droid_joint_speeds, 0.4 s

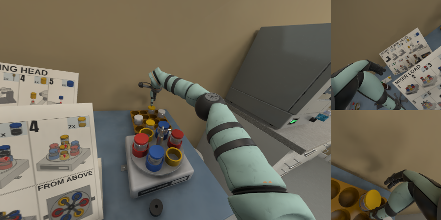R joints 116 60 -100 46 -116 76 -149, 757 -412 107, -1 1 -100, 79 -61 -1, 63, tips 13 1 105, 18 78 106, 3 77 105. L joints 156 79 -73 83 160 -146 99, 458 266 455, 0 0 -100, -100 0 0, 81, tips 13 10 103, 18 -89 104, 3 -90 105. Torso joints 112. Base. Head -38 15. Camera 241 -58 415, 64 -59 -49, -58 -79 19

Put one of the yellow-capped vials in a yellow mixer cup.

[-0.07, -0.03, 0.02, -0.07, 0.03, -0.07, -0.04, 0.21, 0.000, 0.000, 0.000, 0.000, 0.000, 0.000, 0.000, 0.000, 0.000, 0.00, 0.00, 0.00, 0.00, 0.00, 0.00, 0.00, 0.00, 0.000, 0.000, 0.000, 0.000, 0.000, 0.000, 0.000, 0.000, 0.000, 0.000, 0.000, 0.000, 0.000, 0.00, 0.00]
